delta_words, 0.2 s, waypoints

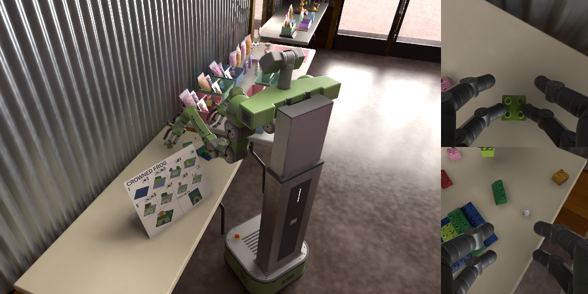R -53 1143 1766, -63 76 -15, -22 1 98, 44, tips 18 -30 147, 18 30 147, -18 30 147, -18 -30 147. L -321 1204 1634, -60 79 -11, -19 -1 98, 43, tips 18 30 146, 18 -30 147, -18 -18 145, -18 17 145. Base. Camera 1279, 0 60 80, 100 -1 0

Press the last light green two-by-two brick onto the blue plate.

R down 1 away 1 tipaway 0 open 1t500501500i500500500m500500500r500500499 L right 45 up 6 near 12 tipnear 1 cw 10 open 1t500500500i500500499m500515494r500485494 B500500500
